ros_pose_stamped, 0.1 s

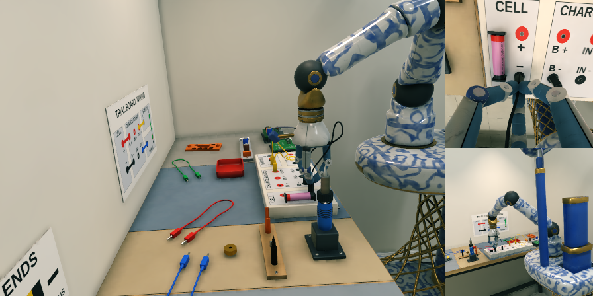R 436 278 878, 0 1 -100, -45 -89 0, 1, tips 0 -9 146, 6 4 145, -8 4 146. Base. Camera 617 1077 1234, 4 -95 -31, -100 -2 -8
pose: {position: {x: 0.4362, y: 0.2781, z: 0.8782}, orientation: {x: -0.973, y: 0.231, z: 0.001, w: 0.002}}
gripper: {position: 0.0007}
thumb: {thumb_x: 0.0000, thumb_y: -0.0088, thumb_z: 0.1456}
index: {index_x: 0.0064, index_y: 0.0038, index_z: 0.1454}
middle: {middle_x: -0.0077, middle_y: 0.0043, middle_z: 0.1462}
base: {forward: 0.0000, left: 0.0000, turn_left: 0.000}

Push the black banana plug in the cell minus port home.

pose: {position: {x: 0.4367, y: 0.2774, z: 0.8663}, orientation: {x: -0.973, y: 0.231, z: 0.001, w: 0.002}}
gripper: {position: 0.0000}
thumb: {thumb_x: 0.0000, thumb_y: -0.0029, thumb_z: 0.1427}
index: {index_x: -0.0010, index_y: -0.0002, index_z: 0.1409}
middle: {middle_x: 0.0018, middle_y: -0.0012, middle_z: 0.1407}
base: {forward: 0.0000, left: 0.0001, turn_left: 0.000}
